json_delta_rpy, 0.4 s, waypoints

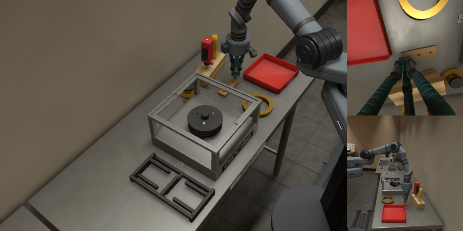R 369 -439 53, 0 0 -100, 18 98 0, 10. Base. Camera 609 791 1087, 3 -69 -72, -100 3 -7

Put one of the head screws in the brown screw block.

{"arm": {"position": {"x": 2.1, "y": 1.1, "z": -10.5}, "rotation": {"roll": -0.3, "pitch": -0.3, "yaw": 0.0}, "grip": 0.00}, "base": {"forward": -0.3, "left": -0.2, "turn_left": 0.0}}
